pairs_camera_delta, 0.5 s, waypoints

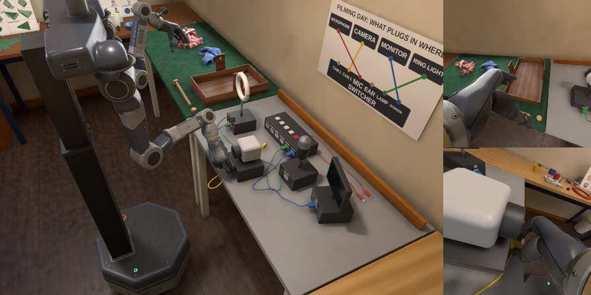R 32 85 1359, 32 69 65, 18 63 -76, 14, tips 9 33 123, 23 60 125, 7 63 125, -10 43 56, -22 42 51. L -204 -503 1543, 38 82 44, -51 58 -63, 96, tips 15 12 123, 21 -106 124, 4 -106 125, -13 -107 122, -28 -104 102. Base. Camera 1011, -1 -75 -67

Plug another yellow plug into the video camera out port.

R: position x=+6 y=-2 z=+1 rotation rx=+0.3 ry=+0.2 rz=-0.6 grip=-13 thumb thumb_x=+12 thumb_y=+23 thumb_z=-9 index index_x=-2 index_y=-11 index_z=-4 middle middle_x=-2 middle_y=-14 middle_z=-7 ring ring_x=+0 ring_y=+0 ring_z=+0 little little_x=+1 little_y=-1 little_z=+1 | L: position x=+1 y=+0 z=+1 | base forward=+0 left=+0 turn_left=+0.0
